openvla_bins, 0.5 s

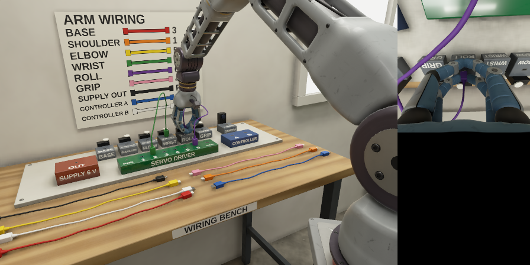R -45 -16 978, -5 87 48, -90 17 -40, 0, tips 18 -4 145, 18 6 145, -18 12 146, -18 -13 146. Camera 376, -4 -94 -34

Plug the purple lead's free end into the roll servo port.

128 136 130 123 131 125 0 128 128 128 128 128 128 128 128 128 128 128 128
